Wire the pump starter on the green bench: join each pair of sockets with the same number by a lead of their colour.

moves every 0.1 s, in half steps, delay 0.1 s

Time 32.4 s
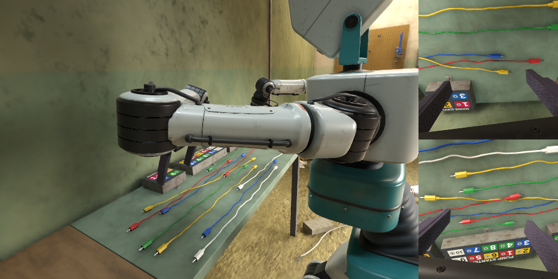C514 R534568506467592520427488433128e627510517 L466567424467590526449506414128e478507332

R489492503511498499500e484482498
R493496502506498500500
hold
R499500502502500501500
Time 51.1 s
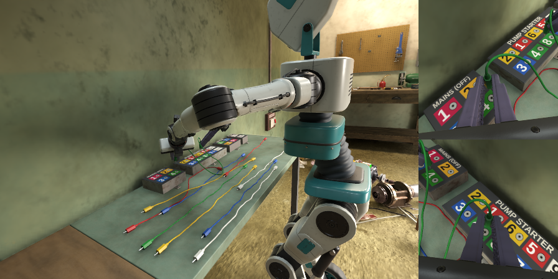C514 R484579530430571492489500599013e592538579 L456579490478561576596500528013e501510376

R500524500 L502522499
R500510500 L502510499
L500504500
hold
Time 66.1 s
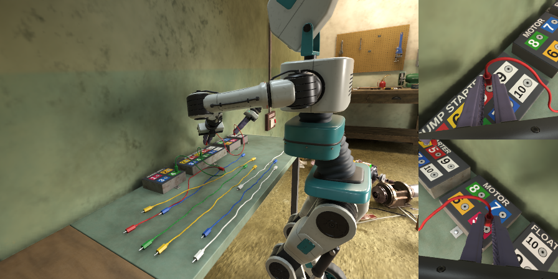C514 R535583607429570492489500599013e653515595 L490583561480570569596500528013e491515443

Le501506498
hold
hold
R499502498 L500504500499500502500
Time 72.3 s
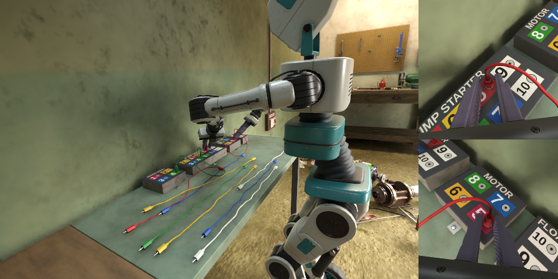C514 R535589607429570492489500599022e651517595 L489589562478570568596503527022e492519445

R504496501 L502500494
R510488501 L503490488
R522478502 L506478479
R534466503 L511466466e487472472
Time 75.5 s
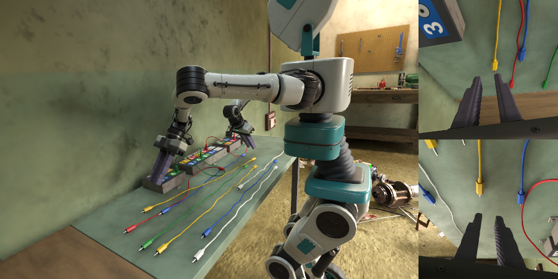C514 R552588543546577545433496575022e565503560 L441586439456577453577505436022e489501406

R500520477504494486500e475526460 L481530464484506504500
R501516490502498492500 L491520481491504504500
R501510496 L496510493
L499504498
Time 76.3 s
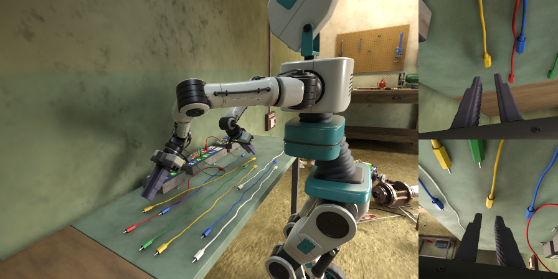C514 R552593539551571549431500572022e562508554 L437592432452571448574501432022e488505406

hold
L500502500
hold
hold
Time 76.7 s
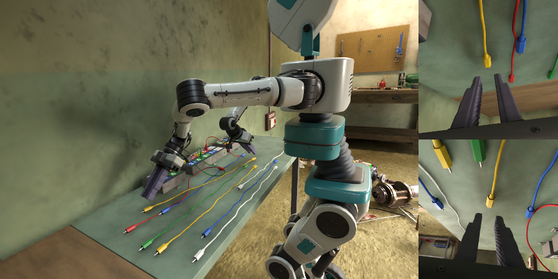C514 R552593539551571549430500572022e562508554 L437592432452571448574501432022e488505406

hold
R500508500 L500508500
R500516500502502501500 L500516500498502499500
R502526501 L500526500498504499500
R502534501 L498534499500504500500
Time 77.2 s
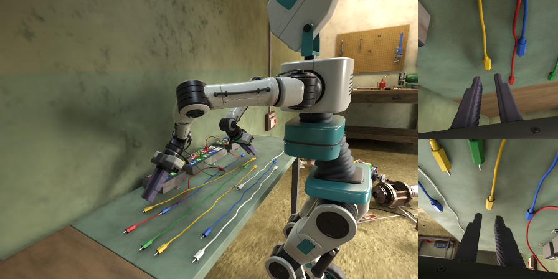C514 R552595539551570549431499572022e562510553 L437595432452571448573500432022e488507407

R500534500 L498534499
R500530500 L500528500502502501500
R499520502 L502518501
R500510500 L500510500
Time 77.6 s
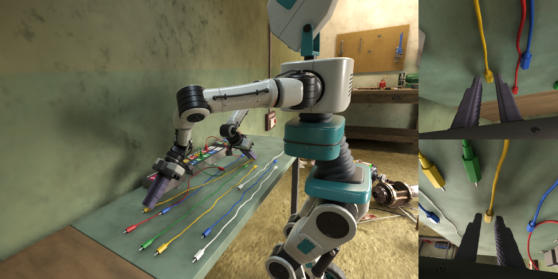C514 R552602539551570549431500573022e561514552 L437602432451571449572500430022e488510408

R500504500
L500502500
R500502500498502499478 L500502500500500500478
hold
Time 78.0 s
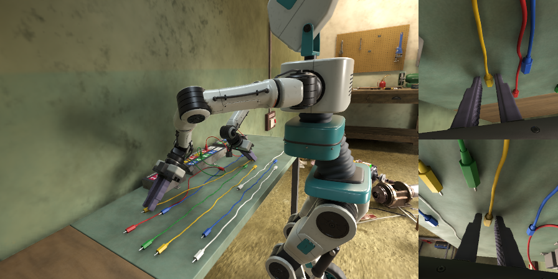C514 R552603539551570549431500573022e561515552 L437602432450571449572501430022e488510408

hold
hold
R500502500500500500500
hold
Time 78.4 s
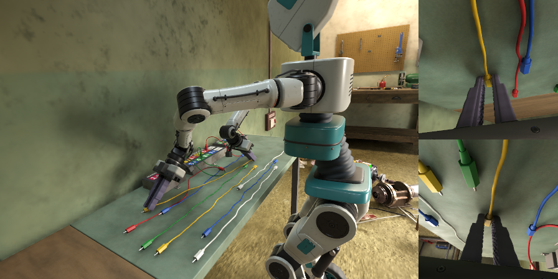C514 R552603539552570549432500573013e561515552 L437602432451571449572500430013e488510408

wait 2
R500494500 L498494501
R502486499 L500484500
R510470494 L508470492
R518458486 L518458486
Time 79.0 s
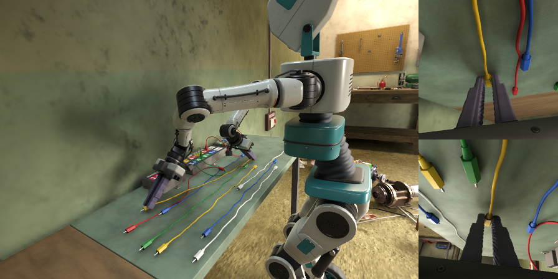C514 R553599539552571549432500573013e562512553 L438599431450571450572501430013e488508406

R527452478501500502500 L532452482502500501500
R531450471501500504500 L543450480506500502500
R521450466504500509500e498446493 L547452486512498503500
R507454467506502516500e493438479 L546456498517498505500
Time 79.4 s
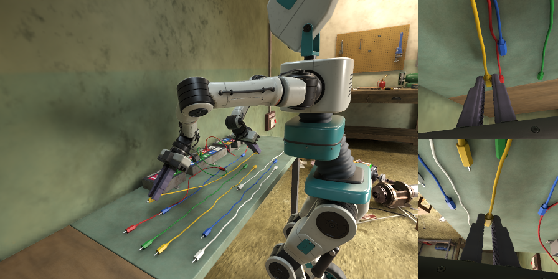C514 R558588533548572550431495572013e562503554 L446588428449573454572506430013e492503394

R485460471508504523500e494446476 L538460514525498509500
R466462474509504527500 L533462525530496510500
R457460476511502528500 L529462533533496509500
R454462477511502530500 L528464534535496509500
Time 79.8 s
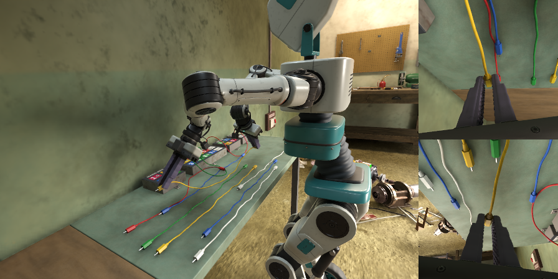C514 R553579527534577554436477573013e561492548 L454579433445577469572526435013e497501383

R452466479511504530500 L526464536535494509500
R449468480511506530500 L525466538535494509500
R447468482511506530500 L525470540534492511500
R446470484508506531500 L522472541532492511500
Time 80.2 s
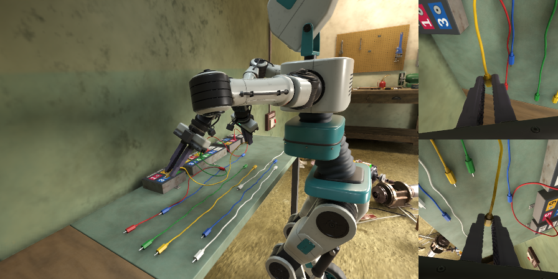C514 R541572522518578560446457573013e560485541 L460571441439578488572548449013e501501376

R445476483504506530500 L520476543533490509500
R441480482500506529500 L519478544533490507500
R438486483493504527500 L515482543533490507500e499494502
R438490483486502527500e505498514 L511486544533488507500
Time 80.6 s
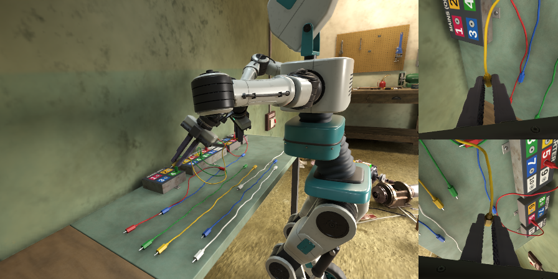C514 R528567518503581559461447575013e560481538 L464567451434575502571563469013e501501376

R437494487483502526500e506504524 L508488548533488507500
R434496491481502526500 L506492547532488503500
R434498491479500525500 L502494546532488498500
R436498493479498525500 L498496547531490492500
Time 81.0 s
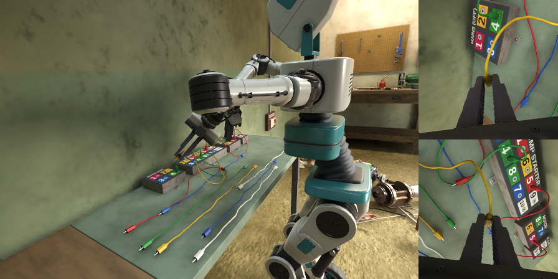C514 R514566515487588546472452583013e562482543 L465564461432572514571570493013e499502379

R435498497477498525500 L493496548531494486500
R434496501477500525500 L491498547528496481500
R432496505479500525500 L488500546527498478500
R434498507479500525500 L486500546527498476500
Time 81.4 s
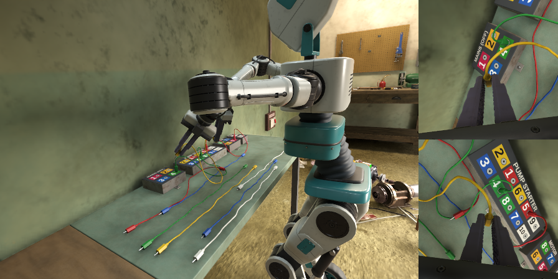C514 R499565515470590531480463591013e564484551 L463564472441576528580559511013e499502379

R435498510477500525500 L481498547528500474500
R437496512477500525500 L477498546528502474500
R438498514479500525500 L473500545525500476500
R438498516479500525500 L472500544525500476500e495494509
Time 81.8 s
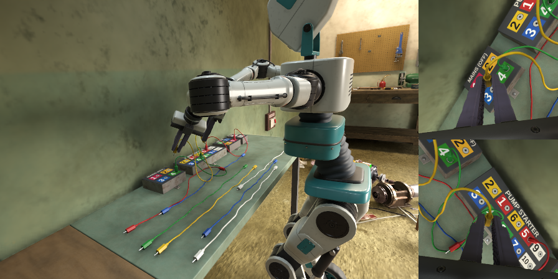C514 R485565517453587515486476596013e567488559 L458564482456579543590538521013e499503379

R438498521479500525500 L469498546526500474500e492496512
R440496523479500525500 L465496544528500474500
R444500522479500523500 L467502539525500476500
R451506520479500523500 L466508534525500478500
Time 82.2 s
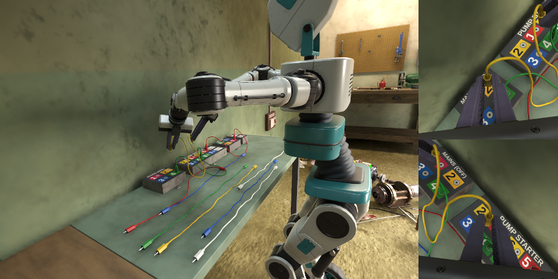C514 R471564522438579501489490599013e571496567 L450564492472576559595515527013e497503382

R462518517482500520500 L474520528522500481500
R474532512488500515500 L482534520516500486500
R486548507494500509500 L491550510508500492500
R495558503497500505500e500536500 L497558503505500497500e496512507
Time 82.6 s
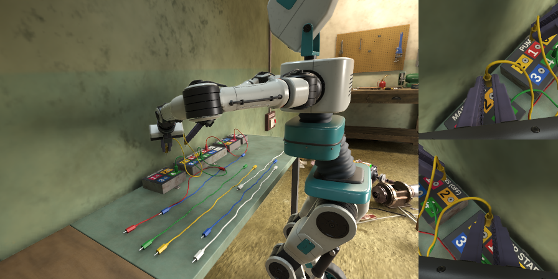C514 R465571525430571493490499599013e573505570 L446571496480570568596501527013e495508386

R498558499 L500558500e498516508
R500550500 L500550500
R501536498 L501538498
R500524500 L500524500
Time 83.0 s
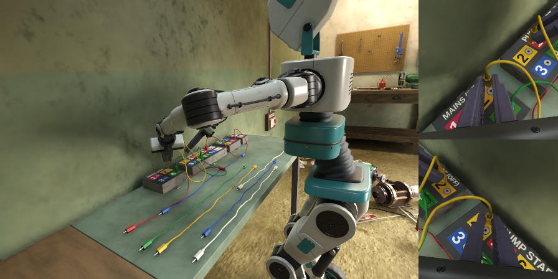C514 R465582525429570493490500599013e572511569 L446582496480570569596500527013e494511388

L500510500
R502504501
hold
hold
hold
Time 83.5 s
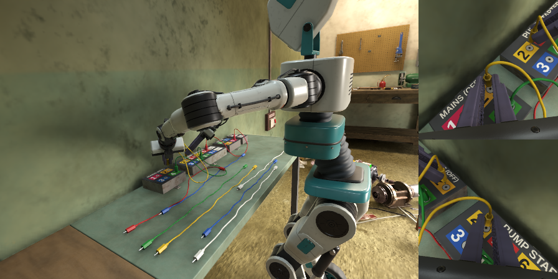C514 R465584525429570493490500599013e572512569 L446584497480570569596500527013e494512388

R500502500 L501504498
R500504500 L501508498
R501510498 L500512500
R501514498 L502516501
R500516500 L502518501498500499500
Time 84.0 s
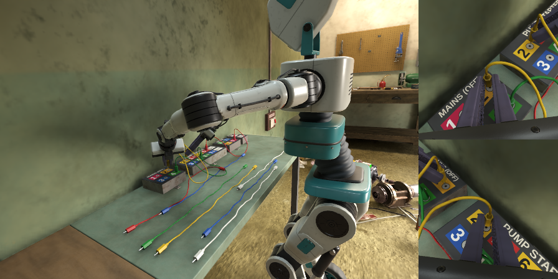C514 R465585525429570493490500599013e572514569 L446586496480570569596500527013e494513389

R500518500501500498500 L501520498
R502524501499500496500 L501524496496500499500
R506532500500500494500 L502534494495500497500
R508542500500500492500 L502544492493498496500
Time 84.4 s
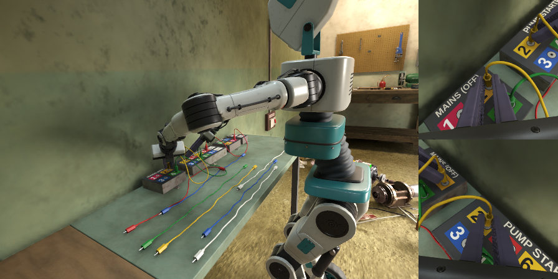C514 R465588525429570493490500599013e572516568 L446589496480570569596501527013e494514390

R510548501501500490500 L503550488490500497500
R510552501 L503554488489500495500
hold
R508532500501500490500 L503536490491500495500
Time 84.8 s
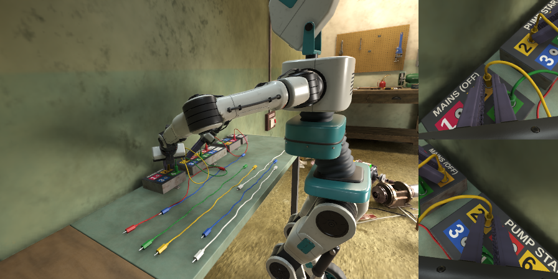C514 R465590525429570493490499599013e572517568 L446590496479570569596501528013e494515390

R506518500500500494500 L502522494493500496500
R502506499499500496500 L501510496497500497500
R501496498501500498500 L501500498499500498500
R501494498 L501498498
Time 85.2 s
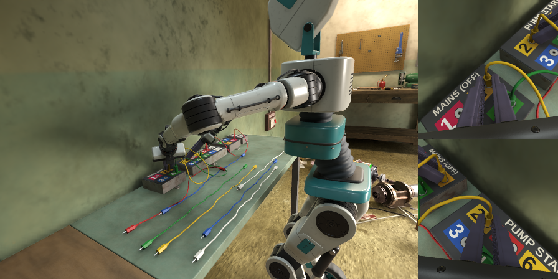C514 R465590525429570493490500599013e572517568 L446590496480570569596500528013e494515389

hold
hold
R500494500499500502510 L502498499500500500510
R501494498499500502509 L502498499500500500509
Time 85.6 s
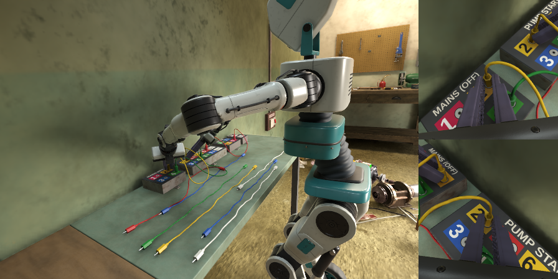C514 R465590525429570493490499599013e572517568 L446590497480570568596500528013e494515390

Re496490499
hold
hold
hold
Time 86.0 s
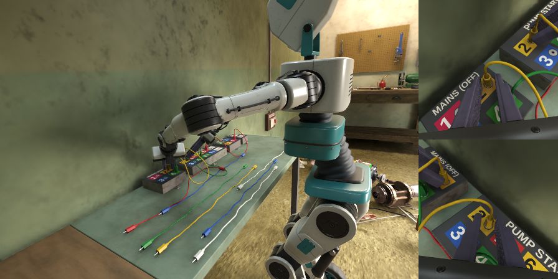C514 R465589524429570493490500599022e572516568 L446590496480570568596500528022e494515389

R505502503 L501498498
R512492503 L503490490
R522478504 L506478479
R534468503 L509466467
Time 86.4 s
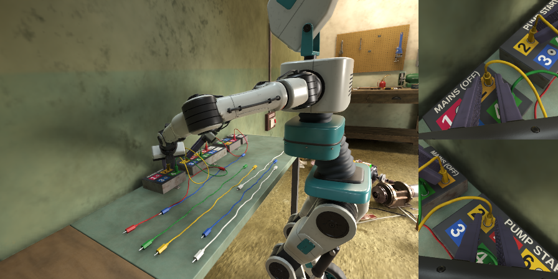C514 R467586525429570493490499599022e573514571 L447587494480570568596500528022e495514386

R542458505499500498500 L511456459499502502500
R545446504499502498500 L512446456496504501500
R541442503500504494500 L511442459489504501500
R530442504498506491500e510450509 L510442470483508502500e509470482
